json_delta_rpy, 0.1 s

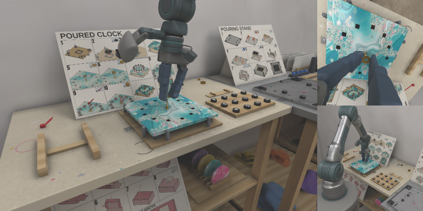R 591 43 69, 6 14 -99, 38 91 16, 20. Base. Camera 253 497 280, 57 -72 -39, -79 -62 -2

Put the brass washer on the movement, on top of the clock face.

{"arm": {"position": {"x": 0.0, "y": 0.0, "z": -2.0}, "grip": 0.21}}
